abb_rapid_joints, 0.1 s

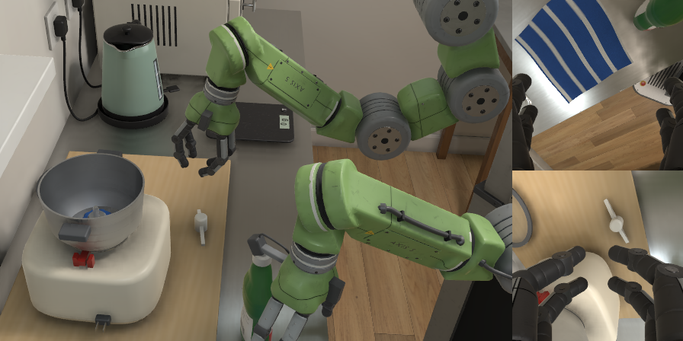R joints 35 -25 71 80 122 146 -37, 413 -430 189, 20 -14 -97, -53 82 -23, 22, tips 19 -19 147, 18 19 146, -18 19 146, -18 -19 147. L joints -26 4 64 52 117 152 162, 519 -15 198, 8 -4 -100, -94 -34 -7, 126, tips 18 74 147, 18 -74 147, -18 -74 147, -18 74 147. Torso joints 822. Base. Camera 921 388 925, -49 -62 -62, -81 58 6
T_ROB_R: MoveAbsJ [35.0,-24.9,70.5,80.3,121.6,145.7,-36.9], vmax, fine, tool0;
T_ROB_R: g_MoveTo 21.9;
T_ROB_R: Set_thumb [18.7,-19.1,146.8];
T_ROB_R: Set_index [18.4,18.8,146.3];
T_ROB_R: Set_middle [-18.4,18.5,146.5];
T_ROB_R: Set_ring [-18.4,-18.9,146.6];
T_ROB_L: MoveAbsJ [-25.9,3.6,63.8,52.4,116.6,151.9,162.2], vmax, fine, tool0;
T_ROB_L: g_MoveTo 126.1;
T_ROB_L: Set_thumb [18.4,74.0,146.6];
T_ROB_L: Set_index [18.4,-74.1,146.5];
T_ROB_L: Set_middle [-18.4,-74.1,146.5];
T_ROB_L: Set_ring [-18.4,74.1,146.5];
Set_torso [822.4];
Set_base [0.0,0.0,0.0];

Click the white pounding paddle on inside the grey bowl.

T_ROB_R: MoveAbsJ [35.5,-22.9,72.7,68.8,121.9,145.6,-53.0], vmax, fine, tool0;
T_ROB_R: g_MoveTo 22.4;
T_ROB_R: Set_thumb [18.2,-19.1,146.6];
T_ROB_R: Set_index [18.4,19.2,146.2];
T_ROB_R: Set_middle [-18.4,18.9,146.4];
T_ROB_R: Set_ring [-18.4,-19.0,146.2];
Set_base [0.1,-0.1,0.0];
